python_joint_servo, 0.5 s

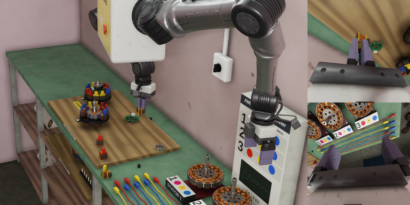R joints -43 121 -12 126 72 -30 56, 302 -446 1135, 0 0 -100, 0 -100 0, 94. L joints -18 61 -52 130 16 -70 116, 123 285 965, 1 1 -100, -76 65 0, 7. Torso joints 620. Base. Camera -350 -1648 1893, 24 88 -42, 97 -24 4
right.servo_j([-0.751, 2.109, -0.202, 2.194, 1.251, -0.527, 0.975])
right.gripper.move(0.094)
left.servo_j([-0.320, 1.063, -0.907, 2.273, 0.275, -1.220, 2.022])
left.gripper.move(0.007)
torso.move(0.620)
base.move(0.000, 0.000, 0.000)

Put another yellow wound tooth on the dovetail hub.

right.servo_j([-0.752, 2.109, -0.200, 2.194, 1.249, -0.528, 0.977])
left.servo_j([-0.553, 1.253, -1.024, 2.275, -0.039, -0.978, 1.913])
left.gripper.move(0.000)
